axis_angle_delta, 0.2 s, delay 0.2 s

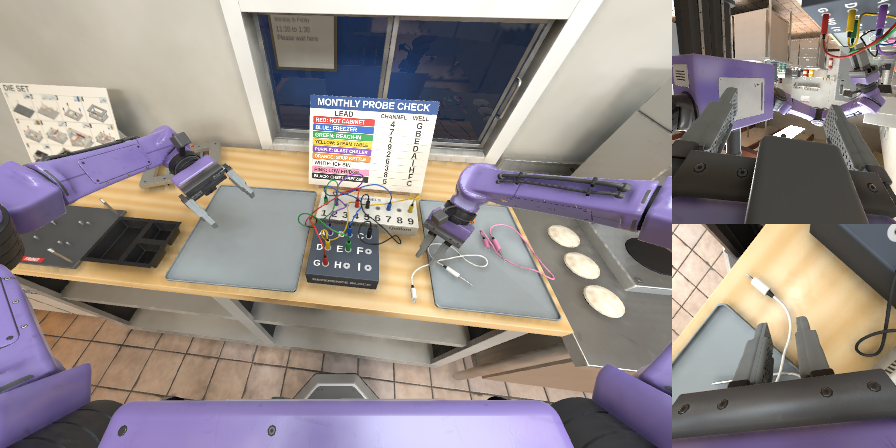R 428 -237 77, -33 32 -89, 71 70 -1, 27. L 477 235 217, -56 -74 -36, 76 -64 13, 94. Base. Head 0 52. Camera 126 -1 595, 62 0 -78, 0 -100 0

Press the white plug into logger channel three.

right position: 0.1 0.3 3.5; rotation: 0.70 0.70 0.09 23.3
left position: 0.0 0.0 0.0
base: 0.0 0.0 0.0
head: 0.0 -0.1
